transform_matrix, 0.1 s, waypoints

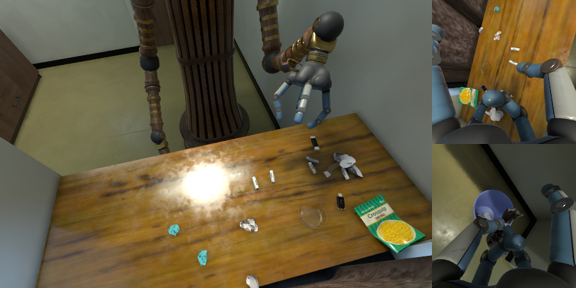R 578 -338 502, 69 14 -71, 20 -98 0, 2, tips 0 -12 180, 109 0 179, -1 10 179, 26 0 113. L 729 167 1070, 54 -39 -74, -59 -81 0, 80, tips 0 50 178, 139 0 161, 0 -50 179, 26 0 114. Camera 1116 -163 1610, -55 8 -83, 22 97 -5
right matrix: 0.693 0.197 0.693 0.578 0.140 -0.980 0.139 -0.338 0.707 0.001 -0.707 0.502; gripper: 0.002; thumb: 0.000 -0.012 0.180; index: 0.109 0.000 0.179; middle: -0.001 0.010 0.179; ring: 0.026 0.000 0.113
left matrix: 0.599 -0.591 0.540 0.729 -0.440 -0.807 -0.395 0.167 0.669 -0.001 -0.743 1.070; gripper: 0.080; thumb: 0.000 0.050 0.178; index: 0.139 0.000 0.161; middle: 0.000 -0.050 0.179; ring: 0.026 0.000 0.114

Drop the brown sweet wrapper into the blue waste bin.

right matrix: 0.701 0.132 0.701 0.630 0.097 -0.991 0.089 -0.341 0.706 0.005 -0.708 0.482; gripper: 0.000; thumb: 0.000 -0.008 0.177; middle: -0.001 0.003 0.176; ring: 0.026 0.000 0.114
left matrix: 0.598 -0.592 0.540 0.728 -0.439 -0.806 -0.396 0.167 0.670 0.000 -0.742 1.070; thumb: 0.000 0.051 0.179; index: 0.140 0.000 0.160; middle: 0.000 -0.049 0.179; ring: 0.026 0.000 0.113
